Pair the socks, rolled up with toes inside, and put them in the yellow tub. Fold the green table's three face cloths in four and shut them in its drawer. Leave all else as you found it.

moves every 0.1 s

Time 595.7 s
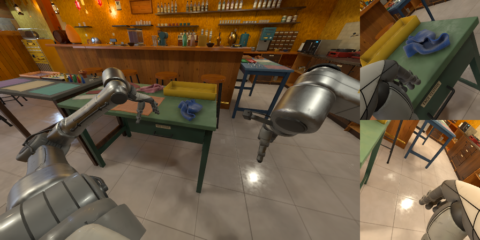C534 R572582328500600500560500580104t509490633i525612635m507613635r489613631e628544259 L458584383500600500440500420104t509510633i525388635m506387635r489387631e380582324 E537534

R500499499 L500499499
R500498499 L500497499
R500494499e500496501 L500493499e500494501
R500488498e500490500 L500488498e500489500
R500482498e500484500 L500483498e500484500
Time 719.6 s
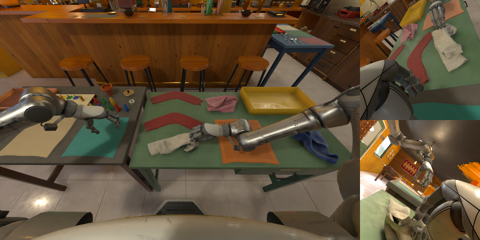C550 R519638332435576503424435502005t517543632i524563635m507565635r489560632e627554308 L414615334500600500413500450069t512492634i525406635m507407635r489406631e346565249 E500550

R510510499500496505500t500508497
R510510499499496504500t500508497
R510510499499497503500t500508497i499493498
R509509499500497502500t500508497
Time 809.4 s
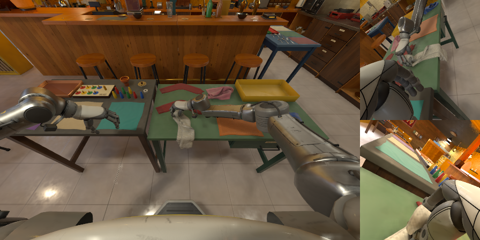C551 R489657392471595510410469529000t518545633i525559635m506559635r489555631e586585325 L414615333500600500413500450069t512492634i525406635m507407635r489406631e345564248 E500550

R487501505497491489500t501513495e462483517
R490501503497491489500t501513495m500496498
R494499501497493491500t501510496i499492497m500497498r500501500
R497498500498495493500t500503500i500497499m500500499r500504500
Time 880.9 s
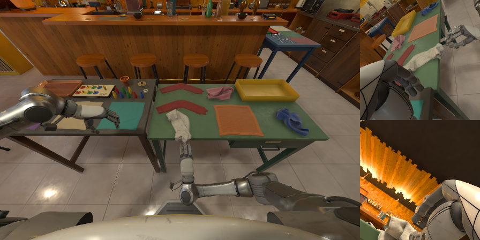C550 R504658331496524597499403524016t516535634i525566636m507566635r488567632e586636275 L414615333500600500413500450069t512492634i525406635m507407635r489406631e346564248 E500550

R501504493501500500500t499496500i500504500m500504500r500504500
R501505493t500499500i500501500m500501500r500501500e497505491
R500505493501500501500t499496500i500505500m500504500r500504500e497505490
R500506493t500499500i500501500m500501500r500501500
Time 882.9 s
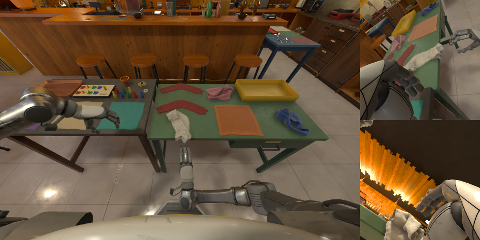C550 R504666326496522597499403522069t512508634i525594636m507594635r489594632e583640268 L414615333500600500413500450069t512492634i525406635m507407635r489406631e346565249 E500550

R499489500492500500500t500497500i499503500m500503500r500503500
R498486501490500500500
R498483502487500500500t499496500i500504500m500504500r500504500
R498482503485500500500
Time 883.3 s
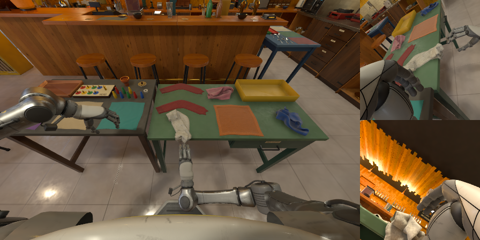C550 R503661326497536593498407536075t511505634i524597636m507597635r489598632e587639268 L414615333500600500413500450069t512492634i525406635m507407635r489406631e346565249 E500550

R499482504484500500500t499495499i500505500m500505500r500505500
R499483505484500499500i500503500m500503500r500503500
R499485506484500499500t499495500i500504500m500505500r500505500e505497504
R499488507484500500500t500498500i500502500m500502500r500502500
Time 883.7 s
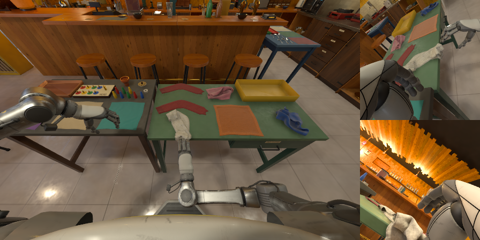C550 R502656328497558582497418557086t510500634i525602636m507602635r489603632e591638268 L414615334500600500413500450069t512492634i525406635m507407635r489406631e346565249 E500550

R500491508485500500500t499496500i500504500m499504500r500504499
R500493509484500500500t500498500
R500495513484500500500t499496500i500504500m500504500r500504500
R501496518484500499500t500498500i500502500m500502500r500502500e496497513
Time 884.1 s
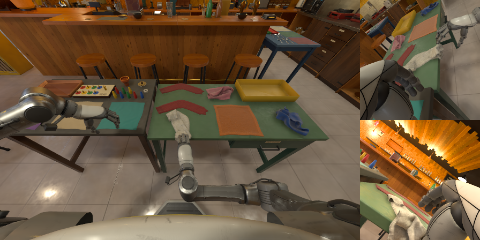C550 R501654332497575566497434575094t510496634i525607636m506606635r489607631e591637269 L414615333500600500413500450069t512492634i525406635m507407635r489406631e346565249 E500550

R501496524484500499500t500497500i500502500m500503500r500503500e495495518
R501496527484500499500i500502500e493494521
R501497526484501500500t500498500i500502500m500503500r500503500e492493520
R501497522485501500500t500498500i500502500e492493520
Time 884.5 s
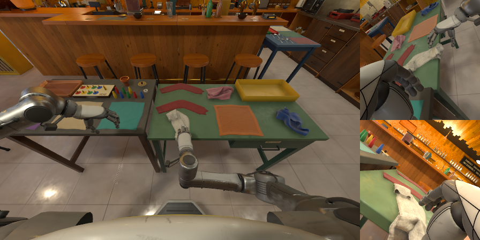C551 R502653342498589546497454588101t509493634i525610636m506609635r489610631e588635277 L414615333500600500413500450069t512492634i525406635m507407635r489406631e346565248 E500550

R501498516486500500500m500502500
R501501509487500499500
R501508504491500499500
R501516501494500500500
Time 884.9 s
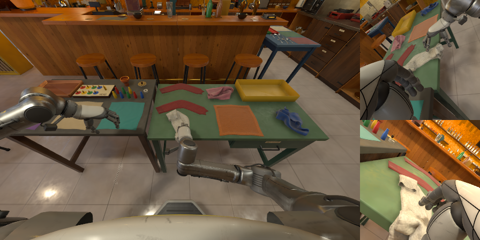C551 R502655346499596529496471595103t509491633i525610636m506611635r489611631e586634281 L414615333500600500413500450069t512492634i525406635m507407635r489406631e346565248 E500550

R501518499
R501514499498500500500
R501507499
hold
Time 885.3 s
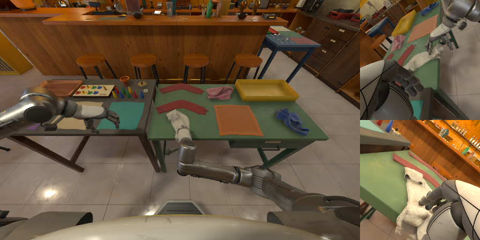C550 R502661346499597526496474597103t509491633i525609636m506611636r489611631e586634280 L414615333500600500413500450069t512492634i525406635m507407635r489406631e346565248 E500550

hold
hold
R501499496
R501499494
R501500491e501500499
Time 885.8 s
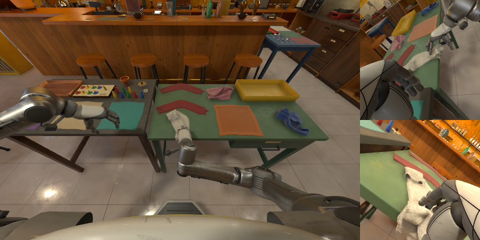C551 R502661345499597526496474596103t509491633i525609636m506611636r489611631e586635279 L414615333500600500413500450069t512492634i525406635m507407635r489406631e346565248 E500550

R501500489
R501499487
R500499485
R500500484
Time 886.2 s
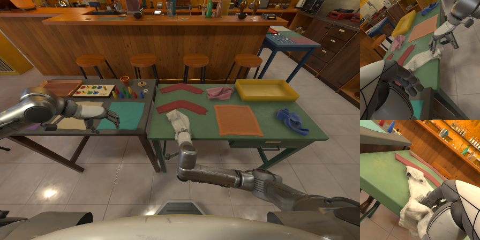C551 R502661340499597526496474596103t509491633i525609636m506611636r489611631e586636277 L414615333500600500413500450069t512492634i525406635m507407635r489406631e346565248 E500550

R501500485
R501500485
R501501485e502502495
R501503486502500500500
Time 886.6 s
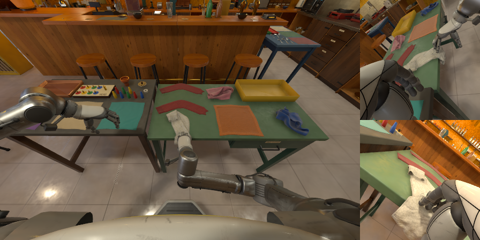C550 R502662334499597526496474596103t509491633i525609636m506611636r489611631e587637273 L414615333500600500413500450069t512492634i525406635m507407635r489406631e346565248 E500550

R501504486504500500500
R501507486505500501500
R501510486505500501500
R501512488505500500500
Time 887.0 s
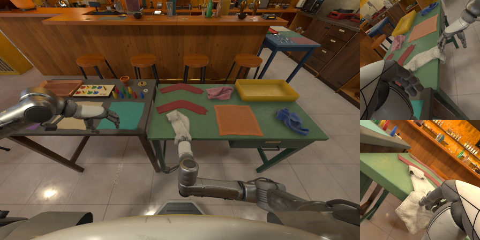C550 R502664329498595532497468595103t509491633i525609636m506611635r489611631e588638269 L414615333500600500413500450069t512492634i525406635m507407635r489406631e346565248 E500550

R500512489505500500500
R500513491506500500500
R500514491507499501500
R501515492507500501500e504500494
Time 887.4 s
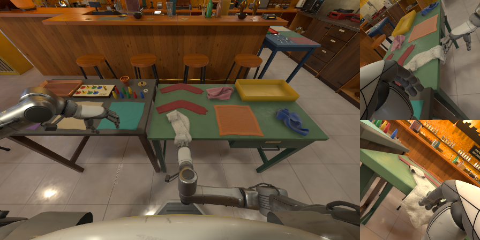C550 R501670326498591540496460591103t509491633i525609636m506611635r489611631e590640264 L414615333500600500413500450069t512492634i525406635m507407635r489406631e346565249 E500550

R501515492506500501500
R501513492506500500500
R501511491507500500500
R501509490507500500500
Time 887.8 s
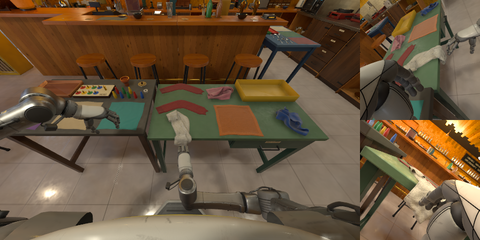C550 R502676323498587549497451587103t509491633i525609636m506611635r489611631e590640261 L414615333500600500413500450069t512492634i525406635m507407635r489406631e346565249 E500550

R501507488508500501500
R501505485508500501500
R501505484508500501500
R500504485507500500500
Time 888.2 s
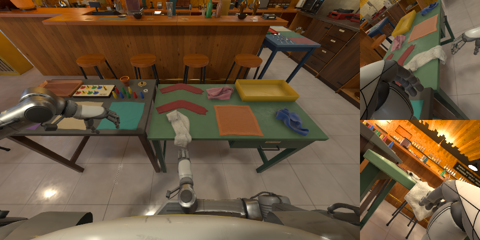C550 R502678318497581559497441581103t509491633i525609636m506611635r489611631e590641257 L414615334500600500413500450069t512492634i525406635m507407635r489406631e346565249 E500550

R500503487506500500500
R501501490505500500500
R501500492e500500500
R501500495501500500500
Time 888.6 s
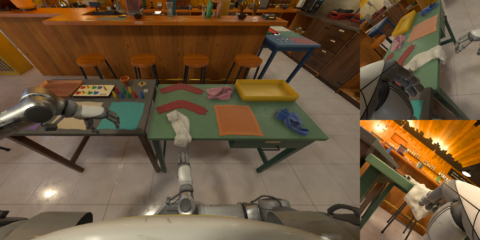C550 R502679314498577564497436577103t509491633i525609636m506611635r489611631e590642255 L414615334500600500413500450069t512492634i525406635m507407635r489406631e346565249 E500550

hold
hold
hold
R500493500
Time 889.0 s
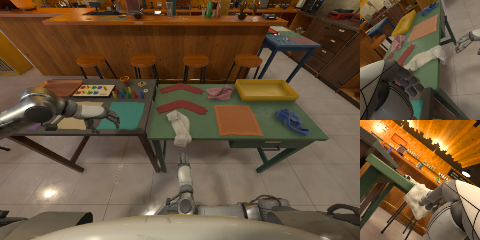C550 R502679314498577564497436577103t509491633i525609636m506611635r489611631e590642255 L414615334500600500413500450069t512492634i525406635m507407635r489406631e346565249 E500550

R500487500498500500500
R501480502497500500500
R501475504496500500500
R500470507495500500500e502498509
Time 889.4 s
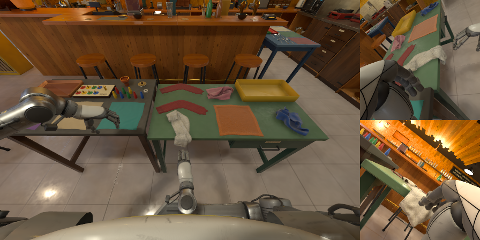C550 R501670315498580560497440580103t509491633i525609636m506611635r489611631e590641255 L414615334500600500413500450069t512492634i525406635m507407635r489406631e346565249 E500550

R500468510494500500500e500498512
R500469513494500500500e498498513
R500473514494500500500e496499513
R500477516493500500500
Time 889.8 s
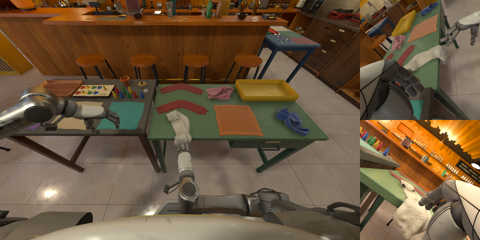C550 R501659320497585552497448585103t509491633i525609636m506611635r489611631e590640260 L414615334500600500413500450069t512492634i525406635m507407635r489406631e346565249 E500550

R501481518493500500500
R501483523493500500500
R501486527492500499500e492495523
R501488532491500499500e491493527
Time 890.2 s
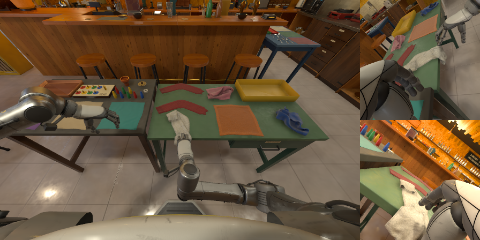C550 R501653330498591542496458591103t509491633i525609636m506611635r489611631e587639267 L414615334500600500413500450069t512492634i525406635m507407635r489406631e346565249 E500550

R501491534491500500500e492492527
R501496535492500500500e493491525
R500500534493500500500e493491523
R500506529493500500500e494493519
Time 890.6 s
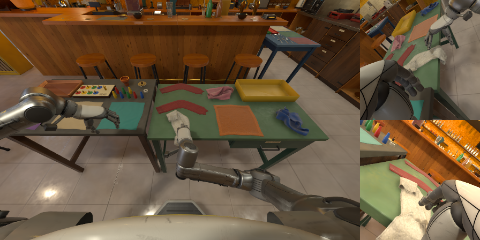C551 R501652344498595530496470595103t509491633i525609636m506611635r489611631e584636278 L414615333500600500413500450069t512492634i525406635m507407635r489406631e346565248 E500550

R501512522494501500500e496495513
R502516512
R501517504
R501517499500500500500
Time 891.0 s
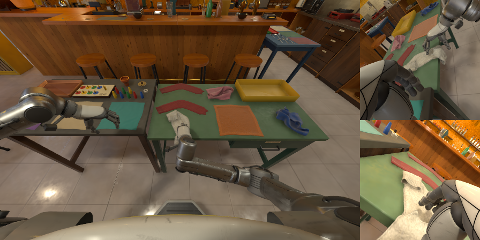C551 R501659348499597526497474596103t509491633i525609636m506611635r489611631e584635280 L414615333500600500413500450069t512492634i525406635m507407635r489406631e346564248 E500550

R501514499
R501508499
hold
hold
hold
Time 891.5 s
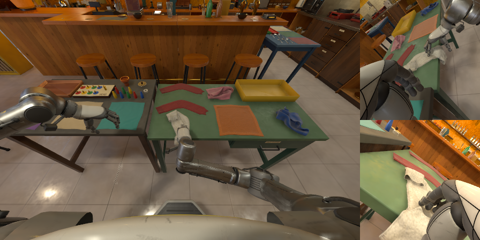C551 R501662349499597526497474597103t509491633i525609636m506611635r489611631e584636278 L414615333500600500413500450069t512492634i525406635m507407635r489406631e346565248 E500550

R501499497
R501499495
R501499492
R501499489
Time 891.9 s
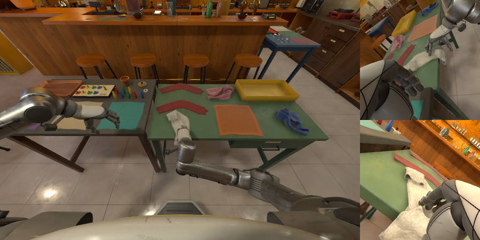C551 R501662346499597526497474597103t509491633i525609636m506611635r489611631e584636277 L414615333500600500413500450069t512492634i525406635m507407635r489406631e346565248 E500550

R501499487
R501500485e503502495
R501500484
R501500485
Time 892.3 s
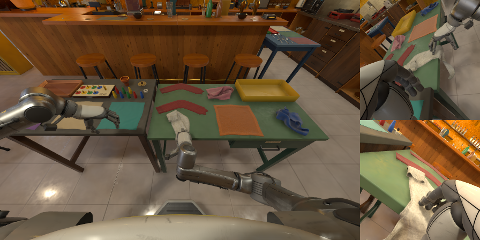C550 R501662341499597526497474597103t509491633i525609636m506611635r489611631e585637275 L414615333500600500413500450069t512492634i525406635m507407635r489406631e346564248 E500550

R501499484501499500500
R501499484
R501500484502500500500
R500501483
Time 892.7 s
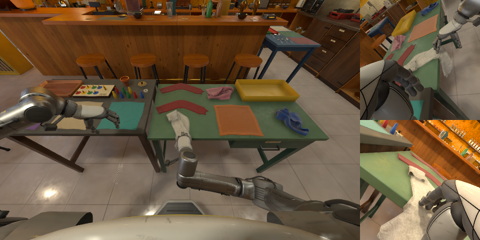C550 R501662334499596528496472596103t509491633i525609636m506611635r489611631e586639270 L414615333500600500413500450069t512492634i525406635m507407635r489406631e346564248 E500550

R500501483502500500500e502502492
R501501484502500500500
R502501485503500500500
R501502485504500500500
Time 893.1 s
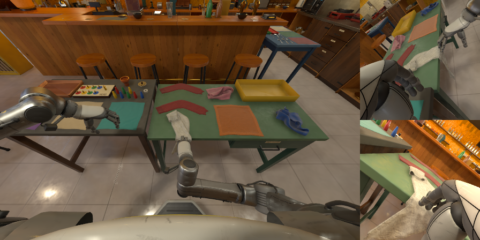C550 R501663328499595532496468595103t509491633i525609636m506611635r489611631e587640266 L414615333500600500413500450069t512492634i525406635m507407635r489406631e346565248 E500550

R501505486505500500500
R501507487507500501500
R501509487508500501500
R501512487508500500500
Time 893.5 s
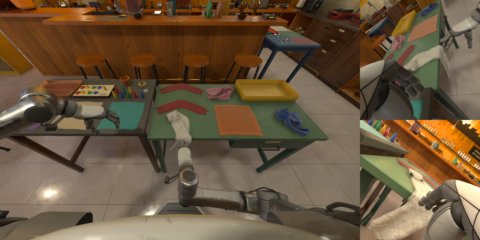C550 R501666323498591541496459591103t509491633i525609636m506611635r489611631e588641261 L414615333500600500413500450069t512492634i525406635m507407635r489406631e346565249 E500550

R501513488508500500500e504501492
R501514488508500501500e504500494
R501513489508500501500e503501493
R501513490507500501500
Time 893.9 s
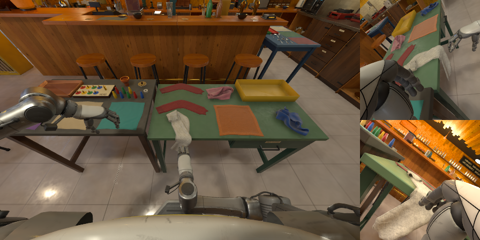C550 R501672319498586551497449586103t509491633i525609636m506611635r489611631e590641257 L414615334500600500413500450069t512492634i525406635m507407635r489406631e346565249 E500550

R501512490507500500500
R501512490506500500500
R500513490506500500500
R500513491506500501500
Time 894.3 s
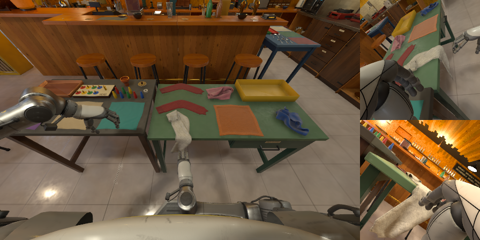C550 R501677316498581559497441581103t509491633i525609636m506611635r489611631e590642254 L414615334500600500413500450069t512492634i525406635m507407635r489406631e346565249 E500550

R501511492506499501500
R501510493505499500500
R501508494504500500500
R500505496
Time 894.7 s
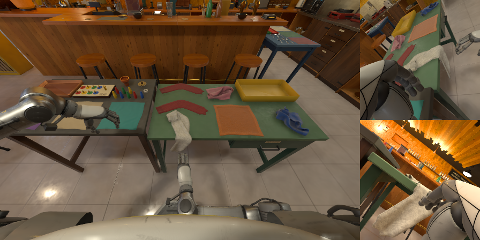C550 R501681314497577564497436576103t509491633i525609636m506611635r489611631e589643252 L414615334500600500413500450069t512492634i525406635m507407635r489406631e346565249 E500550

R501502498
hold
hold
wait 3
Re501504504 L501498499e500502501
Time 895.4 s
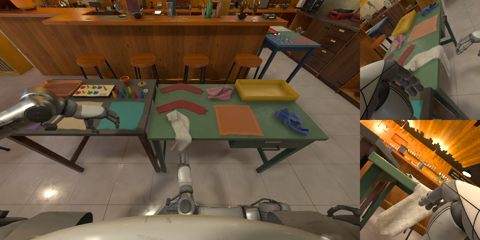C550 R501681314497577564497436577103t509491633i525609636m506611635r489611631e589643252 L414615334500600500413500450069t512492634i525406635m507407635r489406631e346565249 E500550

Re501508504 Le499503501
Re502511502 Le499504501
R501498499e502511500 Le499505501
Re502513501 Le499506501
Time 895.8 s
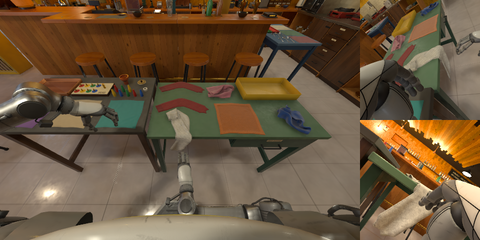C550 R501676314497577564497436577103t509491633i525609636m506611635r489611631e590642253 L414610334500600500413500450069t512492634i525406635m507407635r489406631e345561249 E500550

R500499499501500500500e501516501 Le499506502
R500499500e501518501 Le499507502
Re501519501 Le499509502
Re501520502 Le500509502
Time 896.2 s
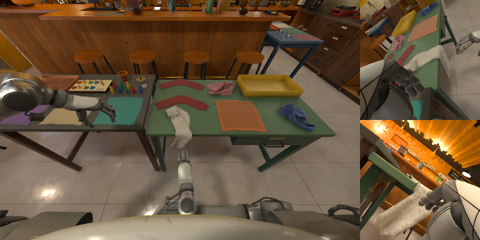C550 R501668314497576565497435576103t509491633i525609636m506611635r489611631e590641253 L414602334500600500413500450069t512492634i525406635m507407635r489406631e345556249 E500550

Re501521502 Le500510502
Re500521502 L501498499e500510502
Re499521502 Le500510502
Re499521502 Le500511502
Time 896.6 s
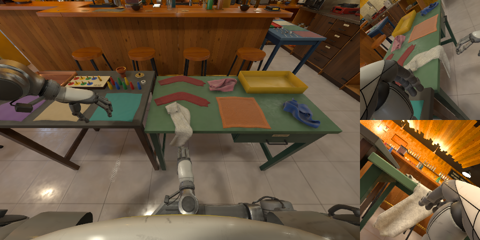C550 R501659314497576565497435576103t509491633i525609636m506611635r489611631e591641254 L414594334500600500413500450069t512492634i525406635m507407635r489406631e345551250 E500550

Re498521502 Le500511502
Re498521503 Le501511503
Re497522503 Le501511503
Re496523503 Le501512503
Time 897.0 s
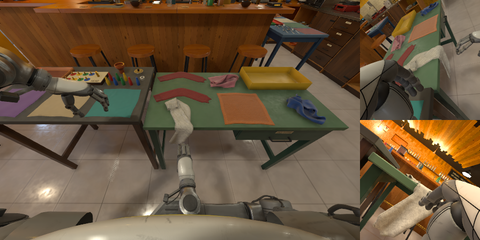C550 R501651314497576564497435576103t509491633i525609636m506611635r489611631e590641254 L414585334500600500413500450069t512492634i525406635m507407635r489406631e345547250 E500550

Re496523504 Le501513503
Re495523504 Le501513503
Re495521504 L501499499e501512503
R501500499e495517503 L501500499e501510503
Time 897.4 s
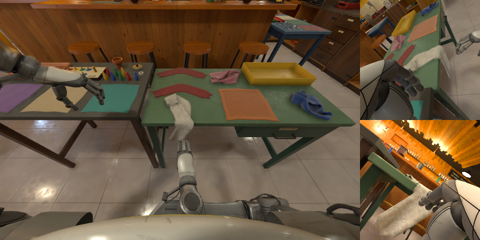C550 R501642314497576565497435576103t509491633i525609636m506611635r489611631e588641256 L414576334500600500413500450069t512492634i525406635m507407635r489406631e345543251 E500550

Re496513503 Le501508502
Re497510502 Le501506502
hold
Re498505501 Le500504501
